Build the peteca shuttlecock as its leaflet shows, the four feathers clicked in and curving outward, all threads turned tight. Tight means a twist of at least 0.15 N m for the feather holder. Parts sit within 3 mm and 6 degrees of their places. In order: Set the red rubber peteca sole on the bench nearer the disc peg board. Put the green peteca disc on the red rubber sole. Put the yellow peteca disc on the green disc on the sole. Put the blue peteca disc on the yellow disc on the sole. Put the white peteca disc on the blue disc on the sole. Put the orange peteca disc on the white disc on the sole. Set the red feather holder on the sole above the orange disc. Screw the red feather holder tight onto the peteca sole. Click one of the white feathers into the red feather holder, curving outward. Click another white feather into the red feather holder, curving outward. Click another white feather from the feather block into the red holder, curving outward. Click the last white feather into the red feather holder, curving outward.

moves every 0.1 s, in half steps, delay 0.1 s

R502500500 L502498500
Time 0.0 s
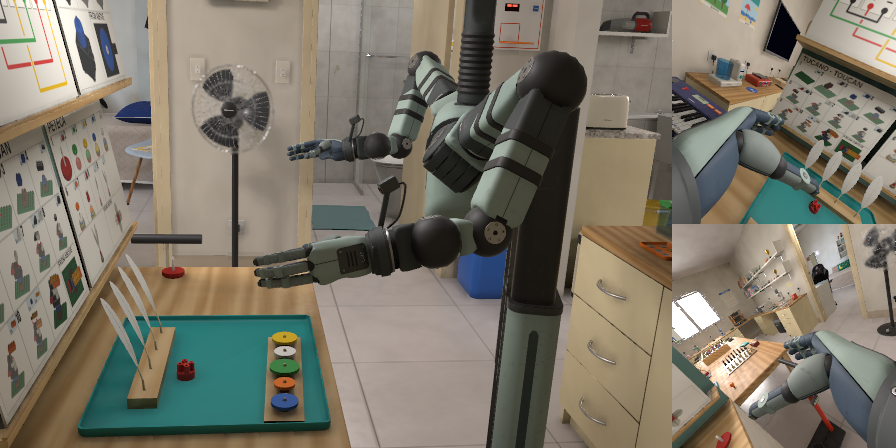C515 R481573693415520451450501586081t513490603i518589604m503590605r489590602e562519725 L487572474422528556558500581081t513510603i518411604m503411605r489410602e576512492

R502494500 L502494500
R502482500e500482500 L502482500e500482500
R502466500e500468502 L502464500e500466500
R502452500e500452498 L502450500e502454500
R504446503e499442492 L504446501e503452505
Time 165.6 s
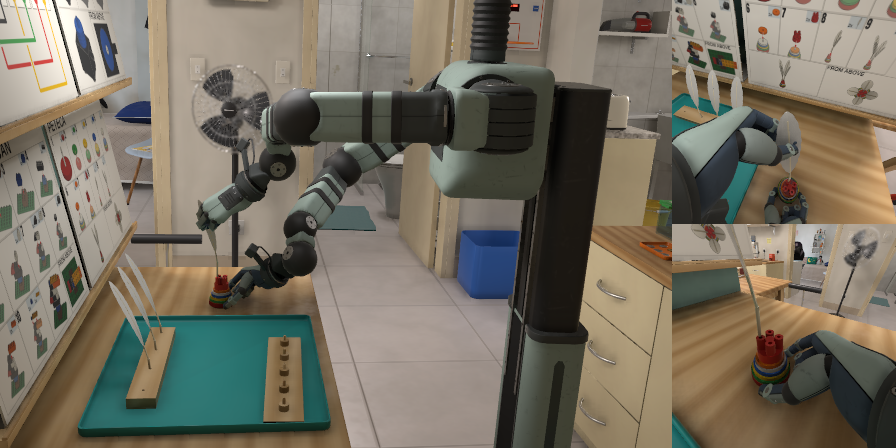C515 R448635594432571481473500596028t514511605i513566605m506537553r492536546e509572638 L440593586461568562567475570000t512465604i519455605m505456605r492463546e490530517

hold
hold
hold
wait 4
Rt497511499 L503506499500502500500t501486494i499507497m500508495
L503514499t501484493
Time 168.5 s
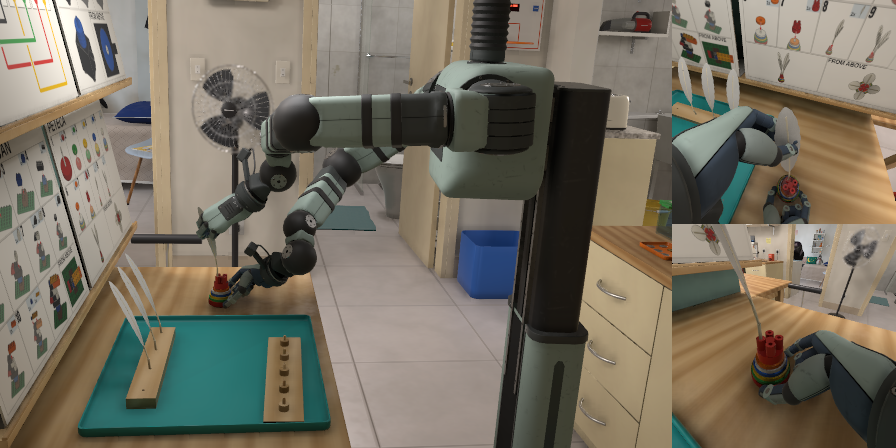C515 R448634594431570481473500596029t513510605i513567605m506537553r492536546e509572638 L440597586461567563569475568000t512464604i520455605m505456604r492463546e491532516

R503498499500500500500
hold
hold
L503498499
R503498499t500513498
hold
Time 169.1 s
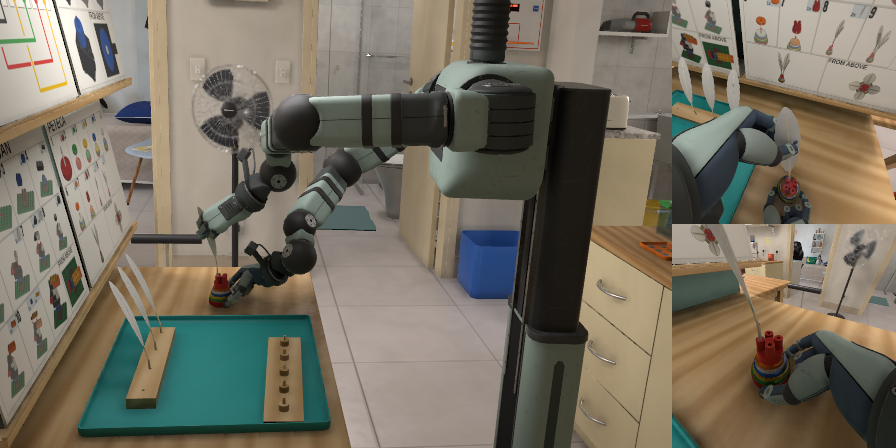C515 R448634594431570481474500596029t512510605i513567605m506537553r492536546e509572639 L440597586461567563568475568000t512464604i520455605m505456604r492463546e491532516

hold
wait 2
Rt500507500i501494500 L503500499t499491497i499504499m500504498
Rt500501500i500499500 L503504499t500499500i500501500m500501500
Rt500499500i500501500 Lt500501500i500499500m500499500
hold
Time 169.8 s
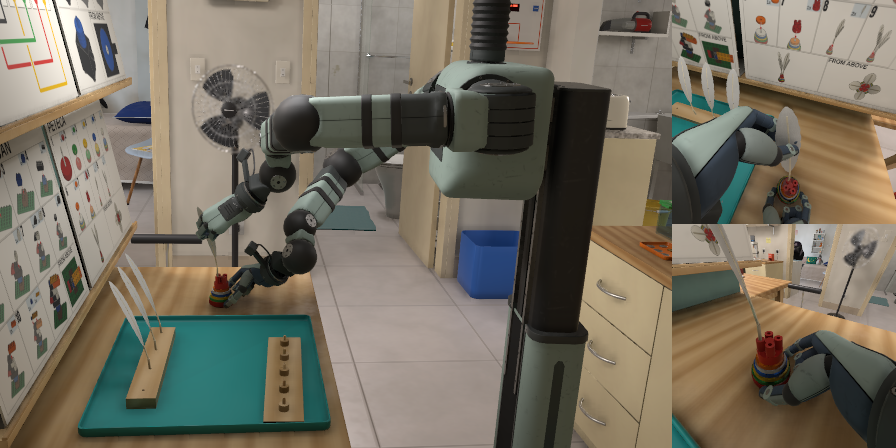C515 R448634594432570481473500596031t512509605i513568605m506537553r492536546e509572639 L440598586461567563568475569000t513466605i520455605m505456605r492463546e491532516

Rt500499500 Lt499500499i500499499m500499499
Rt500499500i500501500 Lt499501500i500499500m500499500
Rt500495500i500504500 Lt499504500i500495500m500495500
Rt501493500i500508500m500499504r500499504 Lt500509500i500492501m500492501r500501504
Rt501493500i500508500m500499506r500497505 Lr500503505
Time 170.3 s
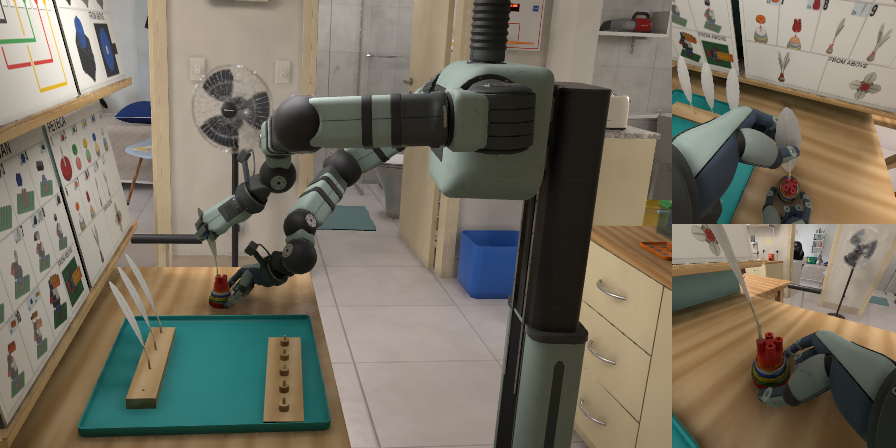C515 R448634594432570481473500596036t512506605i513571605m506537553r492536547e509572639 L440598586461567563569475568005t512469604i520451605m505452604r492463547e491532516

Rm500499506r500498506 Lr500502506
Rm500500505r500499505 Li500499500m500498500r500501505
L503496497
R502506501500490500500r500500502 L507484481r500500502
R504512501500480500500t500501500 L511470466
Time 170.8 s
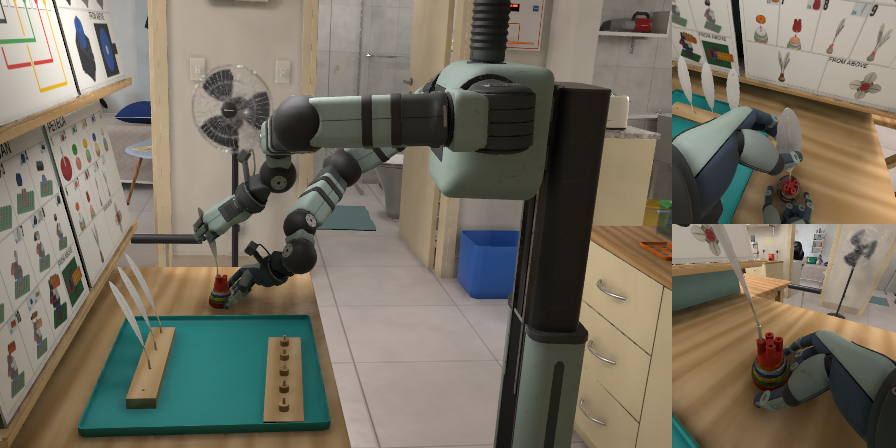C515 R448634594432570480473500596045t513500604i513578605m506536561r492534554e509572639 L440598585461567563569475568017t513476604i520446606m505446605r492466554e491532516

R504508501500472500500m500500501r500500501 L512464451500502500500r500500501
R503502503501466498500 L509466441499504497500
R500502506501462498500 L495476421500510496500
R498502506500460500500t499500500i499499500 L484486406502516494500
R496502505500460500500 L476492393503520493500e533492371
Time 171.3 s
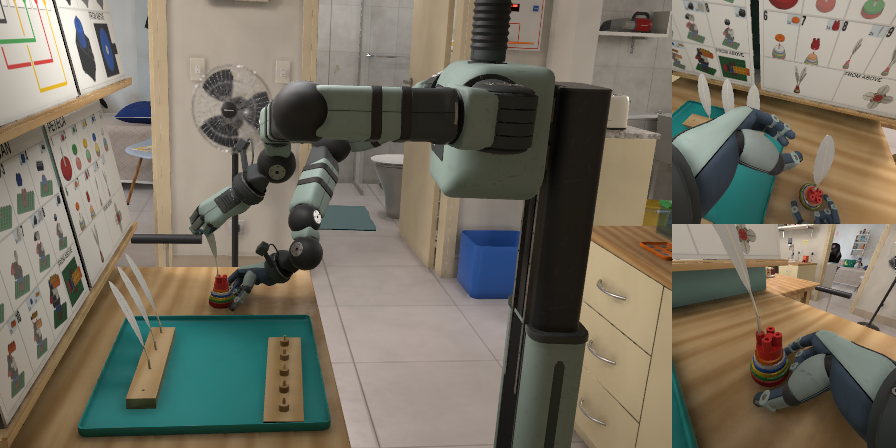C515 R449636594440571462447500585044t514500604i513579605m506536562r492534555e502559642 L441590570465568565571474565018t513476604i520446605m505446605r492466555e491526501

R494500504501460498500t498500500 L475494388503522493500
R494500504501460498500i499498500 L474494388502522494500
R494500504500460500500 L473494390502522494500
R494500504500460500500t497501500 L473496390503522493500
R495500502498460499500 L475494390503524493500
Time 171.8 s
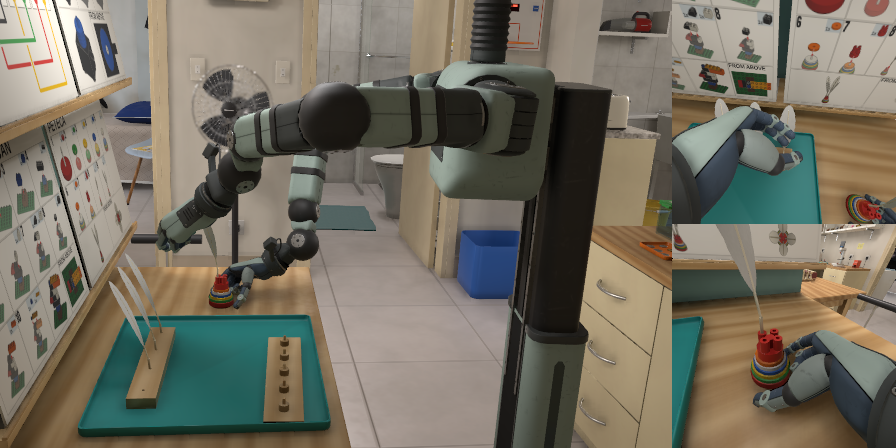C515 R448636595457571444421500561044t514500605i513578605m506536562r492534555e494541635 L434589541483568572580467550018t513476604i520446605m505446605r492466555e502524471

R495500502498458499500 L475494390503522493500
R496498500500458500500 L475496390503522493500
R496498499500458500500 L472496391502522494500
R496500499500460500500i500501500 L473498394502522494500
R497500501500460500500 L478508411502518494500
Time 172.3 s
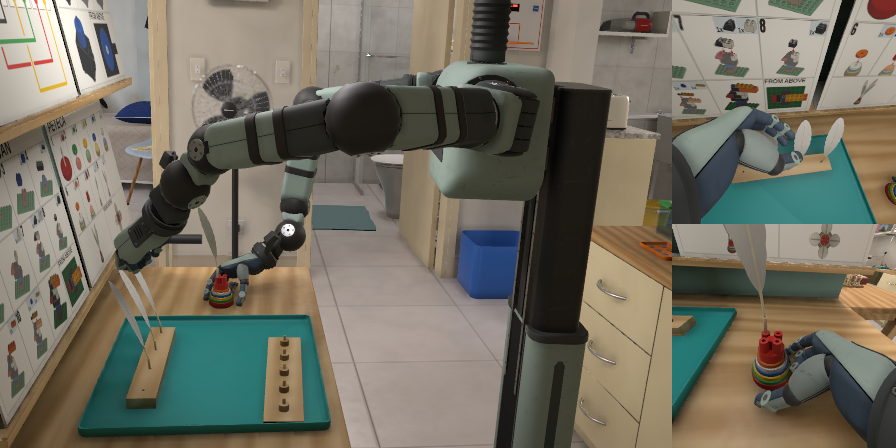C515 R447636595480571432404500528043t512501605i512577605m506536562r492534555e492537629 L427589511502566575586461532018t513476604i520446605m505446605r492466555e511523461

R497500501500460500500 L484520428502514494500
R496500500498460499500t499500499 L490538452
R496500500498462499500 L494550470501504498500
R496500499498462499500 L498554482
R498498495500464500500 L500546489
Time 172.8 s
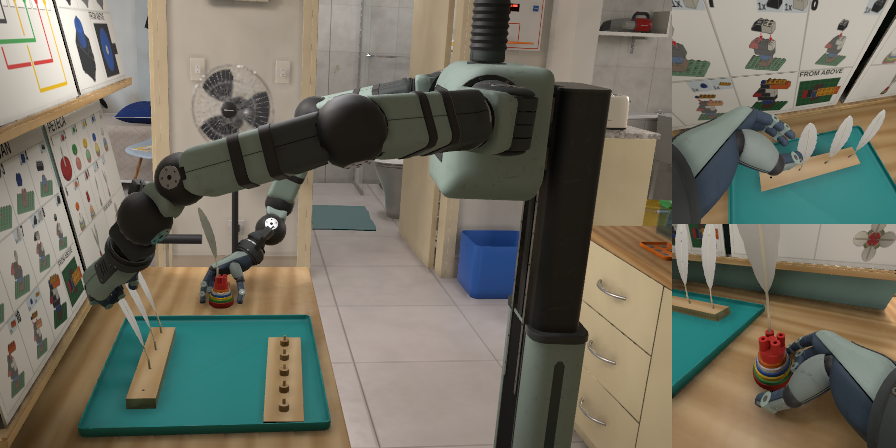C515 R446636595508571430401501490044t512501604i513578605m506536562r492534555e494545630 L424599496512565575588458523018t513476604i520446605m505446605r492466555e507529465

R500498496500470500500t500500501 L502534494
R501498496500480500500t501500501 L503520499
R503500499500490500500 L503508499
hold
hold
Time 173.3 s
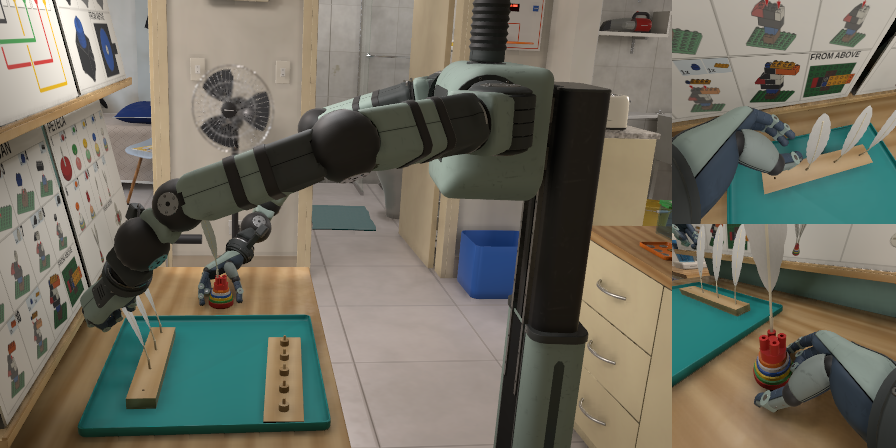C515 R446636594519571432403501474044t512501605i513579605m506536562r492534555e495550631 L423604495511565575588458523018t513476604i520446605m505446605r492466555e506532467

Rm499501500
Ri500499500
hold
L503498503
R503498499 L502496505
L503496503
hold
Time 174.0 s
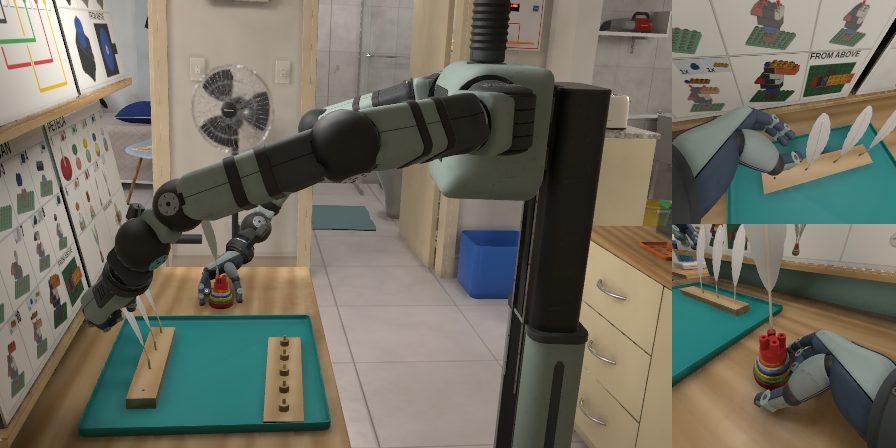C515 R446636594519571432403501474044t513501605i513578605m505537562r492534555e495550631 L423604495511565575588458523018t513476604i520446605m505446605r492466555e506532467

Ri500499501m501500501
hold
hold
Rm500499500
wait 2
R501496503i500500499 L501508515
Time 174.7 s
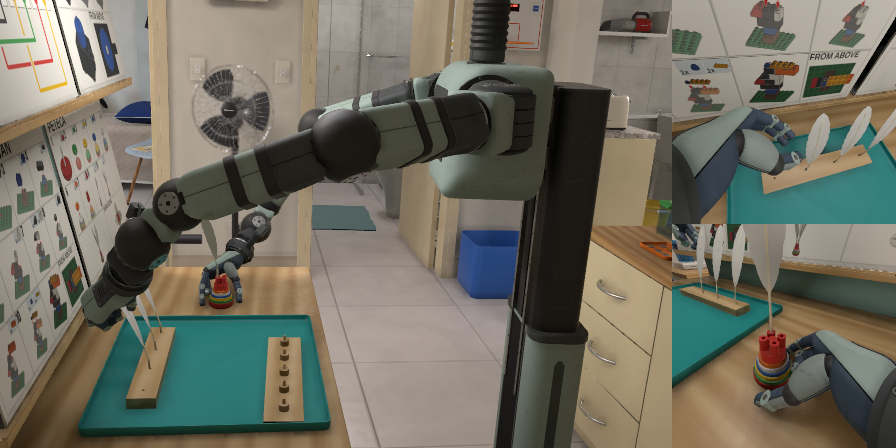C515 R446636594519571432403501474043t513501605i513578606m505536563r492534555e495549631 L423604495511565575588458523018t513476604i520446605m505446605r492466555e506532467

R500494504499498502500i500501499 L498518529500502500500
Rt500504500i500498500 L496518539
Ri500495500m500501500 L496510539
L499504536
Rt500503500i500496500 L501500532
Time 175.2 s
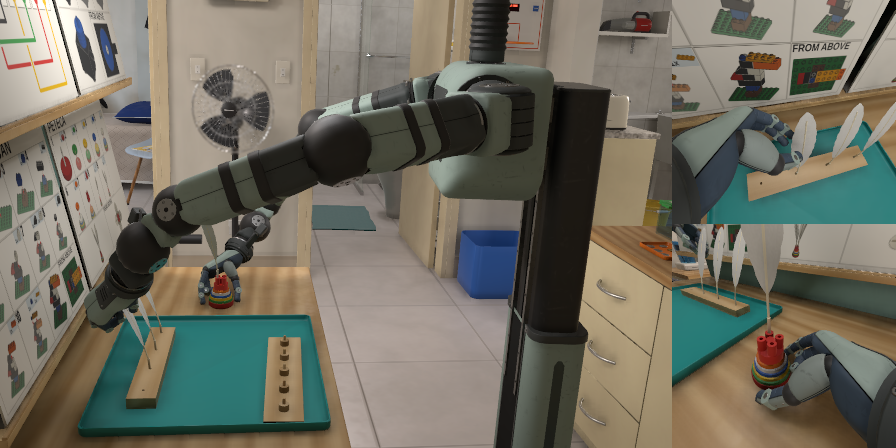C515 R445636594519571432404500473039t513504605i513574606m505537563r492534555e495550632 L422608502512565575588458522018t513476604i520446605m505446605r492466555e504534470

Rt500503500i500495500 L501498522e491510514
Rt500503500i500495500 Le498510510
Rt500503500i500496500
Rt500503500i500499500 Lt500499500i500502500m500501500
Rt500504500i500501500 Lt500496500i500506500m500504500
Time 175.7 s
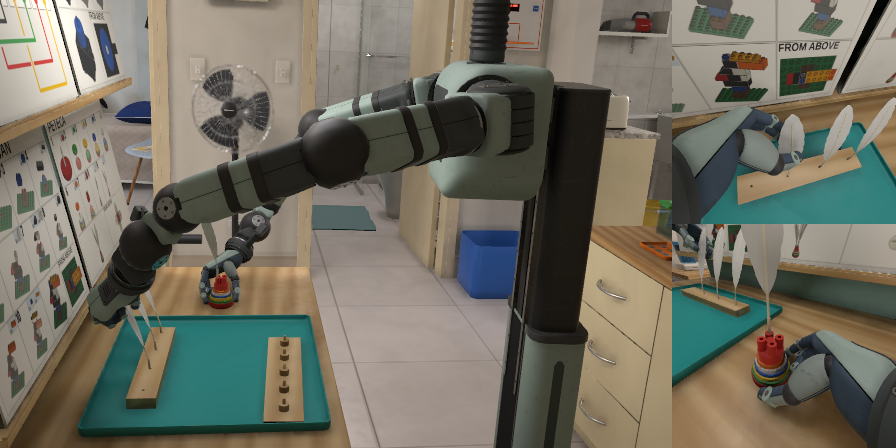C515 R445636594519571432404500473033t512508605i513569605m505537563r492534555e495550632 L422608506512565575588458522018t513476604i520446605m505446605r492466555e503535471

Rt500502500i500496500m500500499
Rt501506500i501491499m500500498r500500498 L504498501t500496500i500506499m500504500
Rt501510499i501487498m500500497 Lt500497500i500506499m500504500
Ri501489499r500500497 Lt500497500i500505500m500504500
Rt501513499i501488499m500500497 Lt500497500i500504500m500505500
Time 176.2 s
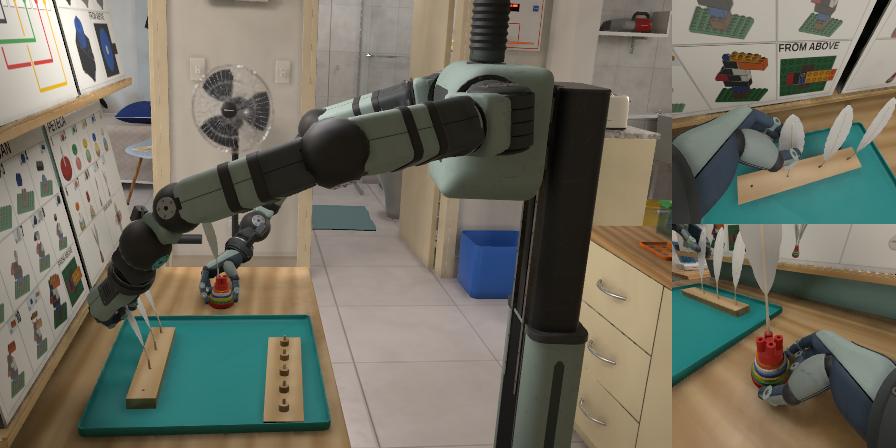C515 R445636594519571432404500473030t513509605i513566605m505537560r492534554e495550632 L422608506512565575588458522005t513471604i520455605m505451605r492466555e503535471

Rr500500498 Lt500497500i499503500m500505500
Rm500500497r500500498 Lt500496500m500505500
Rr500500498 Lt500499500m500502500
Lt500496499i499502499m500501499
Rm500500498r500500498 Lt501492497i499504498m500502498r500500498
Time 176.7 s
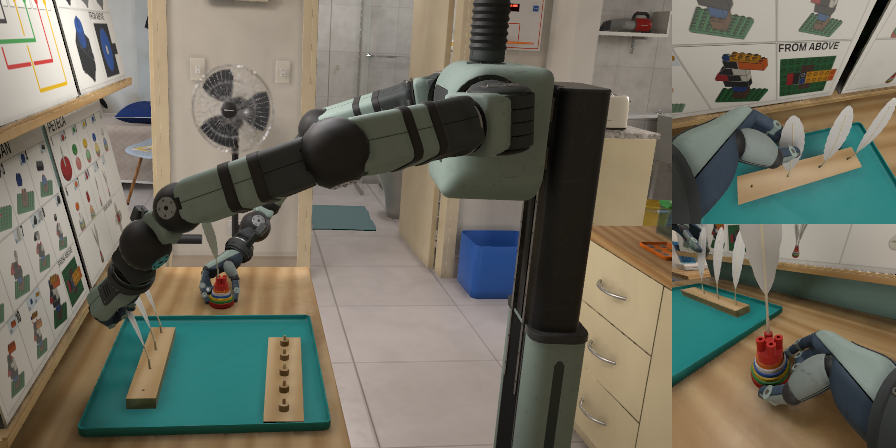C515 R445636594519571432404500473030t513509605i513566606m505537556r492534550e495550632 L422608506512565575588458522000t513469605i520457605m505456606r492466555e503535471

Lt501489496i499505498m500504497
Lt501490496r500500497
Rm500500498r500501498 Li499506498m499505497
Lm499505498r500500498
Lr500500498
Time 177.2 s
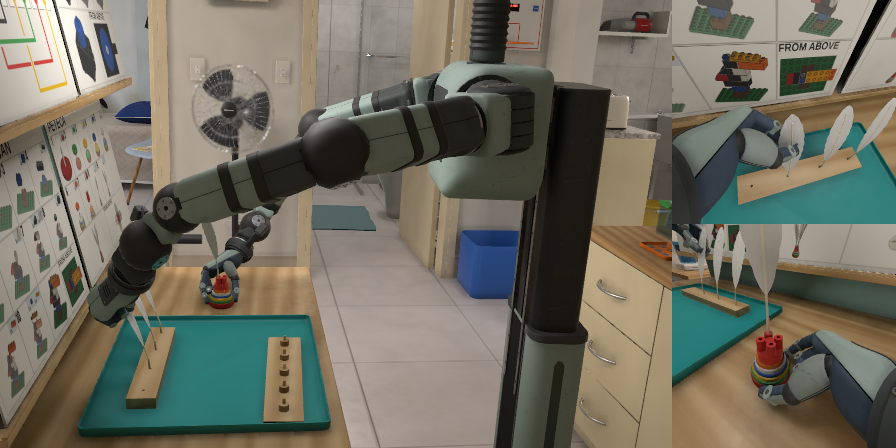C515 R445636594519571432404500473030t513509605i513566606m505537554r492535548e495550632 L422608506512565575588458522000t513467604i520458605m505456604r492466552e503535471

Li498505498r500500498
Rm500501499r500501500
Li498504498r500500498
R504496500
hold
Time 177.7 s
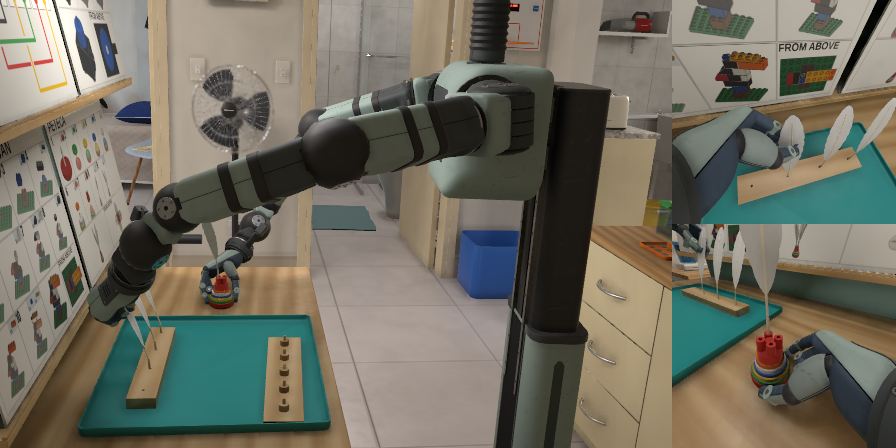C515 R445636594519571432404500473030t513509605i513566606m505538552r492536547e495550632 L422608506512565575588458522000t513467604i519458605m505457605r492466549e503535471

Lt501490497m500504498r500499498
R504498501
hold
R504498501500506500500 L504488501
R506498502500514500500 L502472501r500499499
R506498502500522500500 L504458500
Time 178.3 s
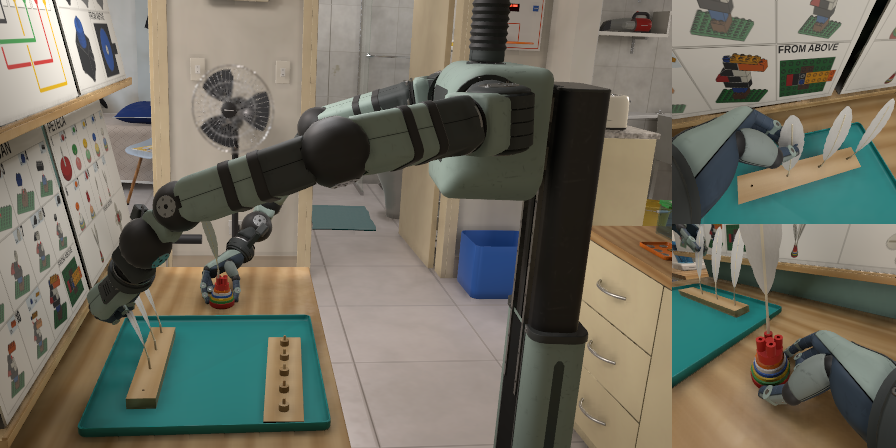C515 R446636594517571431403500476030t513509605i513566606m505538552r492536547e495549631 L422607506512565575588458522000t513467604i519458605m506457605r492465547e503535471

R506498502500530500500 L512452502
R507498503500536500500 L526446512497498501500
R509498503500538500500 L539438527499494502500
R507498503499538502500 L541448556499488502500
R507498503499538502500 L532470587499480504500
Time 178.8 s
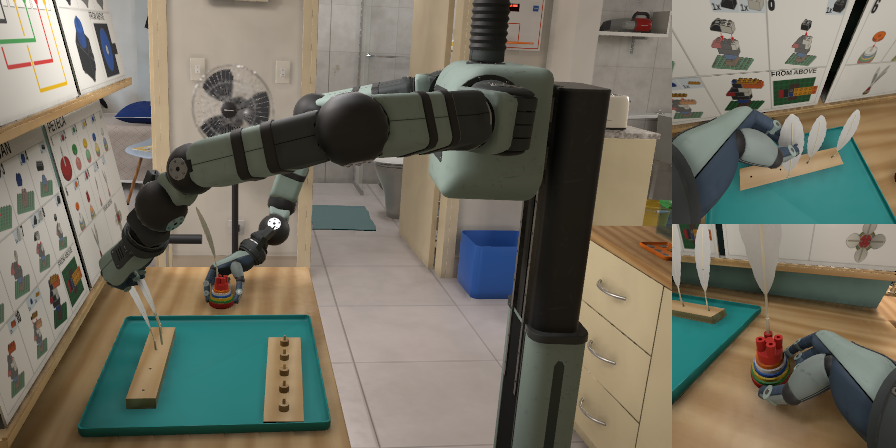C515 R446635595496571429400500505030t513509605i513566606m505538552r492536547e493541630 L427593509509565575587459526000t513467604i519458605m506457605r492464546e508526464

R507500503500538500500 L519488610498474506500e486502516
R506500502500538500500 L514496618498470506500e470508536
R506500500500538500500 L514500618499470504500e460506551
R508500501500538500500 L514500616499470504500e450506567
R508500501500540500500 L514496616498470506500e446504582
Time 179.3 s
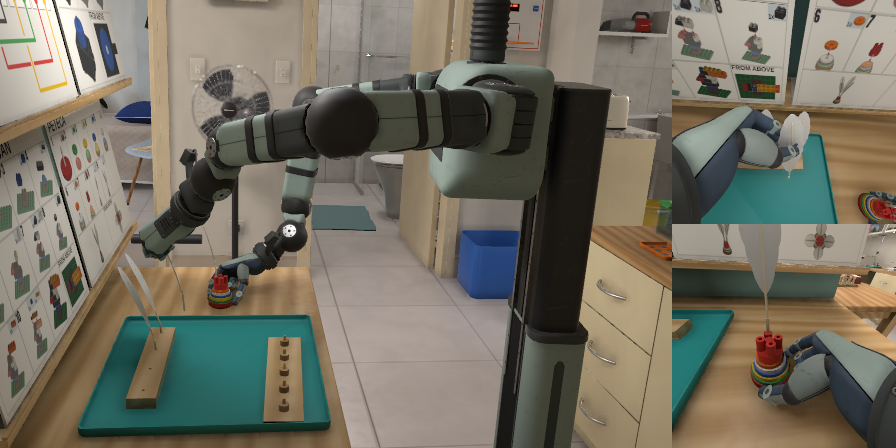C515 R447636595473571435408500539030t513509605i513566606m505538552r492536547e492537629 L430591538488567574580462547000t513467604i519458605m506457605r492464546e505525468

R509500499500540500500 L516496617498470506500e444506599
R510500497500538500500 L514498616496470505500e452506619
R510502497500538500500 L513498614496470505500e456510631
R510502497500538500500 L514498601498474506500
R510502497501538498500 L517502579499480504500
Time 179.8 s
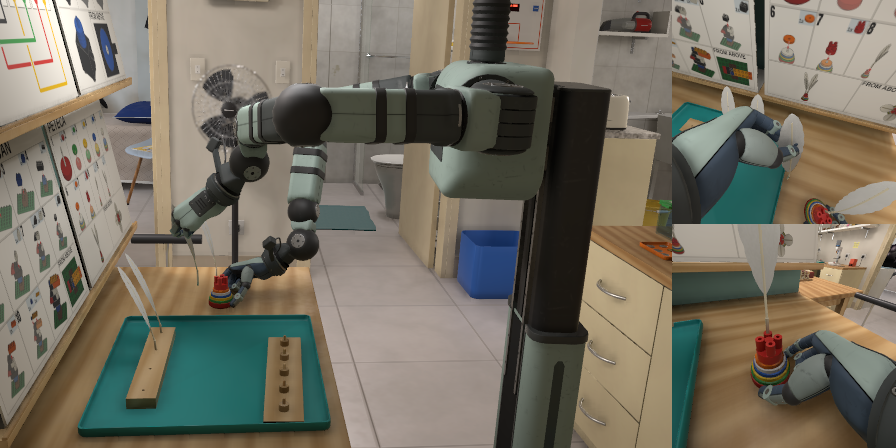C515 R448636594451570448427500568030t513509605i513566606m505538552r492536547e494540635 L433591568466567566566467567000t513467604i519458605m506457605r492464546e492526494

R508502495501538498500 L519498558499488502500
R509502493503538499500 L524500545499492502500
R510502491502538501500 L527502536
R507502492500538500500 L531502531
R507502492500538500500 L526502522
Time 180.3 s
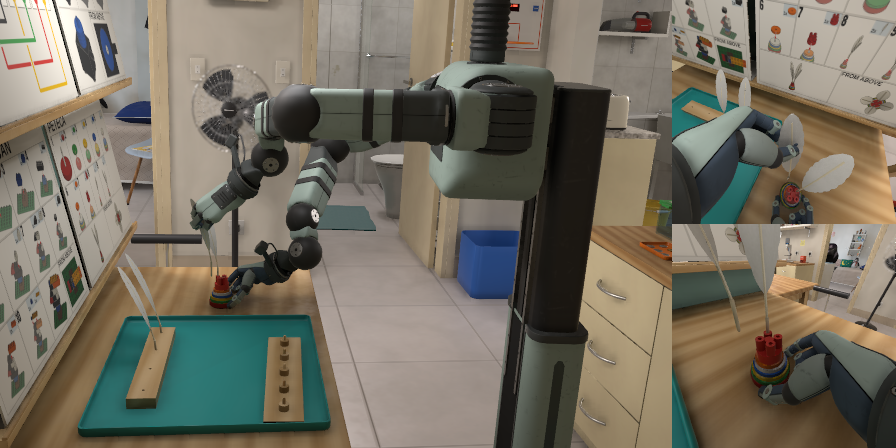C515 R448635594437570468454500589030t513509605i514567606m505538552r492536547e502559642 L438591582459567562561469573000t513467604i519458605m506457605r492464546e490528514

R507502492501538498500
R505504491501532498500
R505504491500524500500
R505502493500516500500
hold
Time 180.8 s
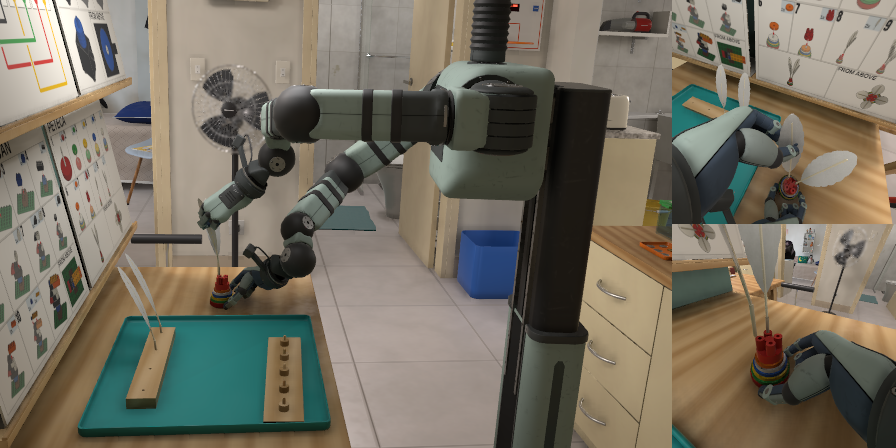C515 R449635594430571487482500598030t513510605i514567606m505538552r492536547e511575635 L440592584459567562561469573000t513467604i519458605m506457605r492464546e490529517

hold
hold
hold
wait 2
L503498497
hold
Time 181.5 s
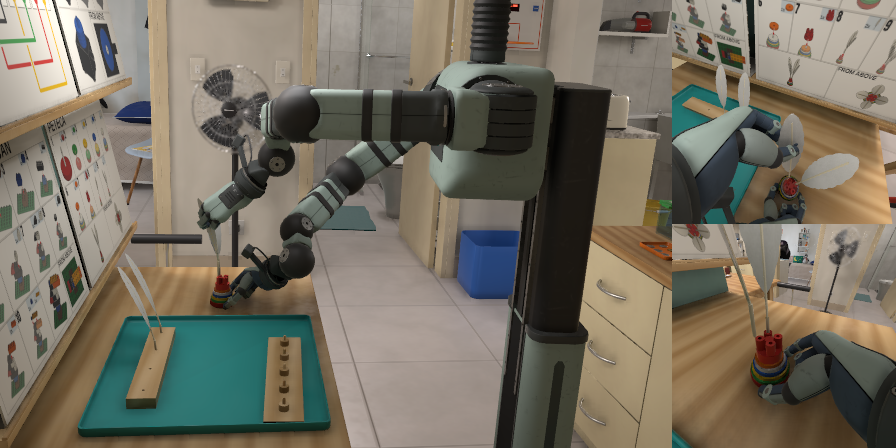C515 R449635594430571488483500599030t514510605i514566606m505538552r492536547e511576635 L440592584459567562561469573000t513467604i519458605m506457605r492464546e490529517

hold
hold
hold
Li500504499
hold
hold
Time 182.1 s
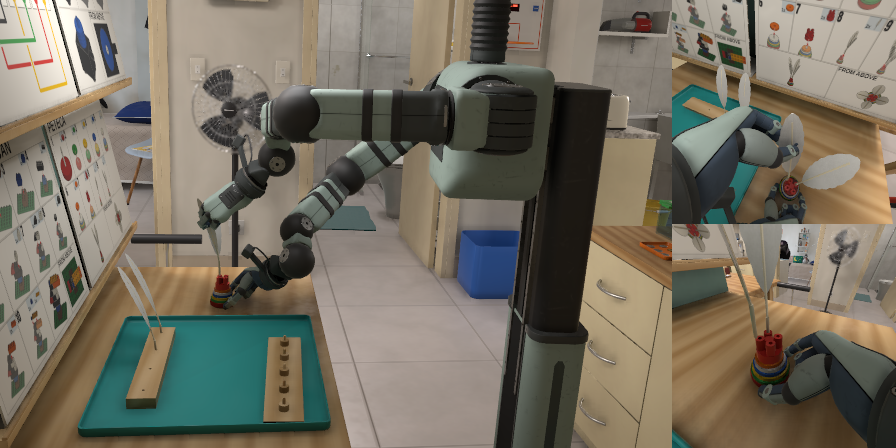C515 R449635594430571488483500599030t514510605i514566606m505538552r492536547e511576635 L440592583459567562561469573000t513467604i520457605m506457605r492464546e490529517

L502502507
L502506511501498503500
L503508510
L503508503
L503508499
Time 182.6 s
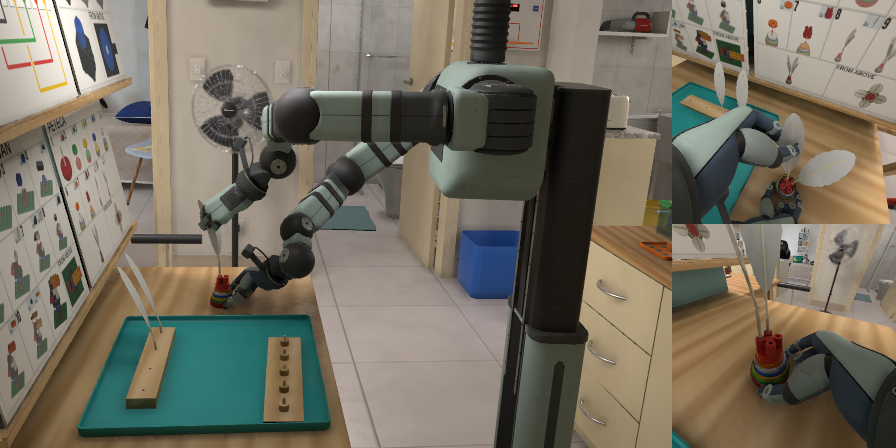C515 R449635594430571488483500599030t514510605i514566606m505538552r492536547e511576635 L440593585458566562560470574000t513467604i521458606m506457605r492464546e491529519

L503508499
hold
hold
hold
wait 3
L503506497502500501500t501485494i498506498m499506497r500500501
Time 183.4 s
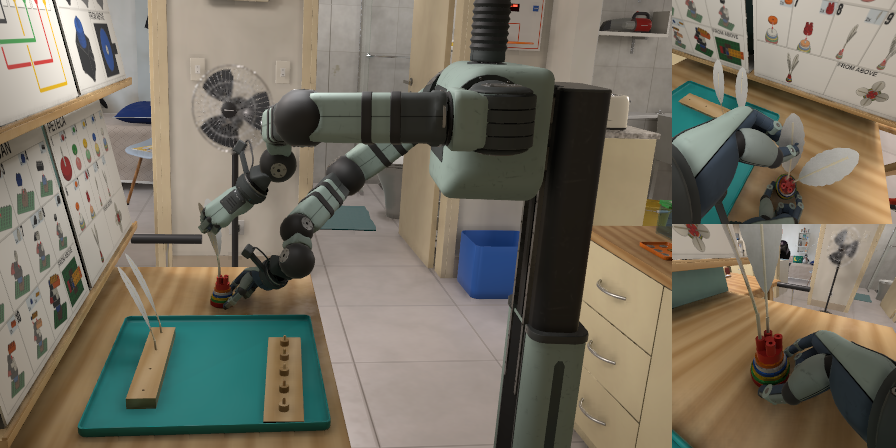C515 R449635594430571488483500599030t514510605i514566606m505538552r492536547e511576635 L440594585458566562561470574000t513467604i521458605m506457605r492464546e491530519

L504514495504498501500t502484493i497507497m499507496
L504516495504498501500t502483493i497508497m499508496
L503512497i497509496
L503514499
R501502496 L503518499
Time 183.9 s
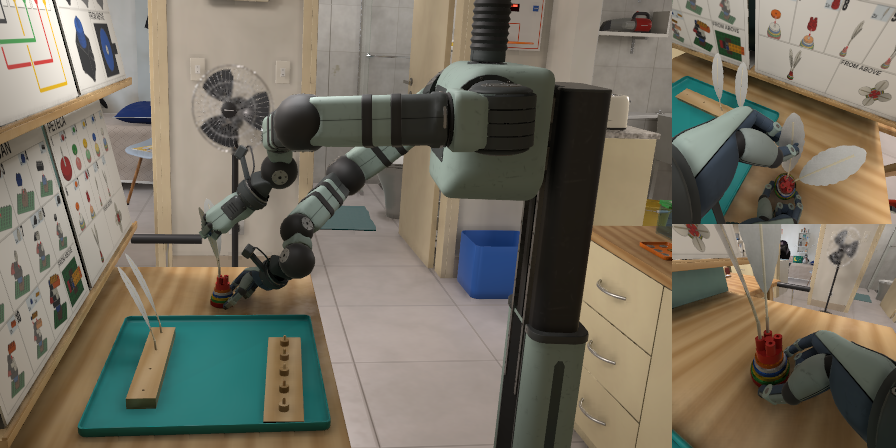C515 R449635594430571488483500599030t514510605i514566606m505538552r492536547e511576635 L441597585456564563560469573000t514466604i520458605m505457605r492464547e491532518

L503522499
L504524500
hold
Lt498482493m499507497
hold
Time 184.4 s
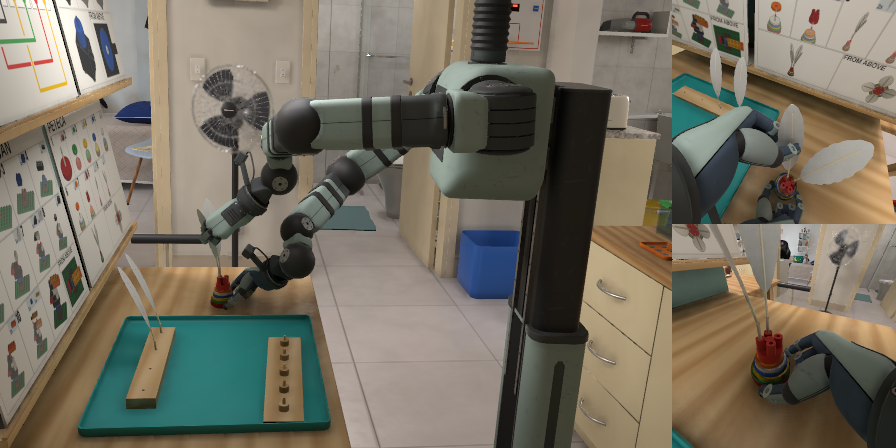C515 R449635594430571488483500599029t513510605i514565606m505538552r492536547e511576635 L441600585457564563560469573000t515467604i520458605m505458605r492464547e491534518

hold
L503496499
L503488499500500500500
L500488500
hold
hold
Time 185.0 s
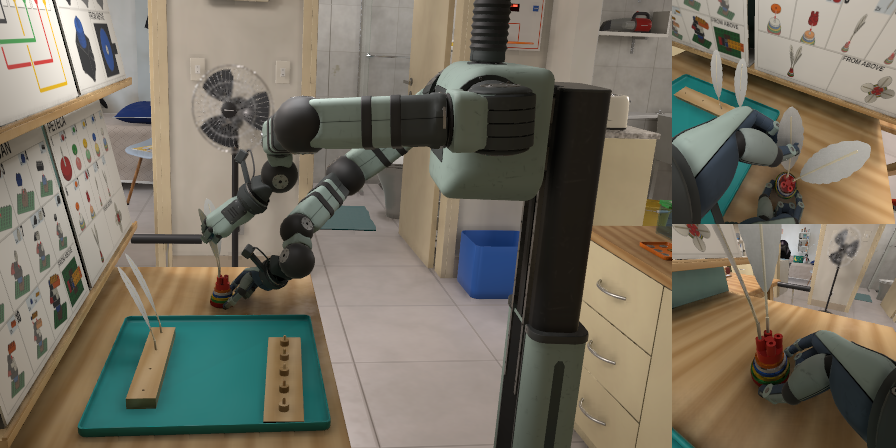C515 R449635594430571488483500599029t514510605i514565606m505538552r492536547e511576635 L441599585457565563560468573000t513466604i520458605m504457606r492464547e491533518

Rt498511498i500489498
R503498499500500500500
Lt499483492m501507496
hold
hold
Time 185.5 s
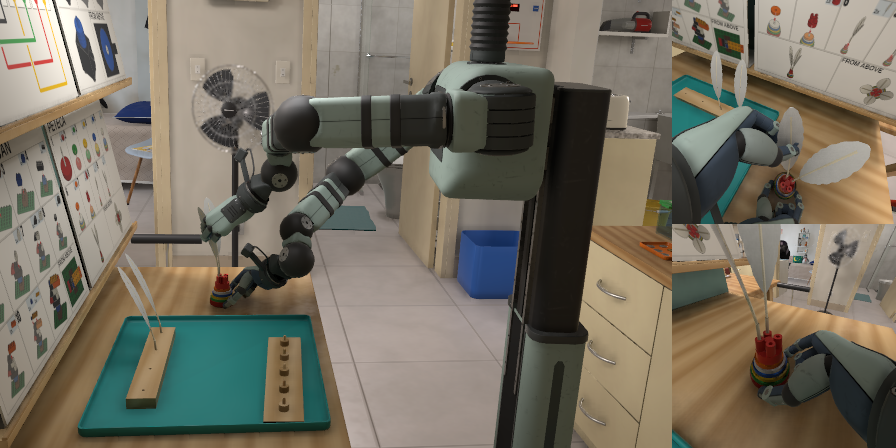C515 R449635594430571488483500599031t513508604i514565605m505538552r492536547e511576635 L441598585457564563560469573000t513466604i520458605m504457606r492464547e491533518

Rt499511499i500492499 L503500497t499485494i498507497
Rt500505500i500497500 L503502497t500494498i499503499m499503499
Rt501500500i501500500 Lt500501500i500499500m499500500
Rt500499500i501500500 Lm500499500
Rt500499500i500501500 Li500499500m500499500
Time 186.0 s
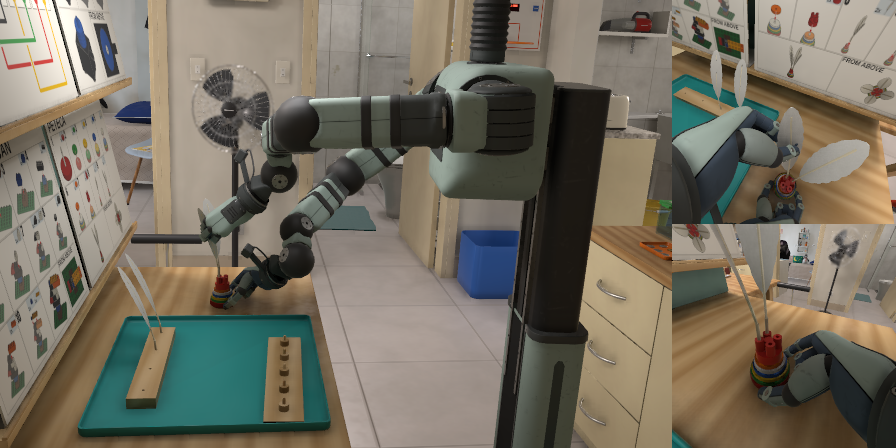C515 R449635594430571488483500599032t513508604i514566605m505538552r492536547e511576635 L440599585456564563560469573000t513468604i520457606m505457606r492464547e491533518

Rt500499500 Lt500500499i500499500m500499500
Rt500498500i499502500 Lt500502500i500497500m500497500
Rt500495500i500507500m500499502r500499502 Lt500506500i500493500m500493500r500501502
Rt499493500i499511500m500499506r500499504 Lt500509500i500489500m500490499r500501504
Rt499495500i499508500m500498506r500499504 Lt500507500i500492500r500502505
Rt499498500m500499506r500499505 Lt500503500m500496500r500501505
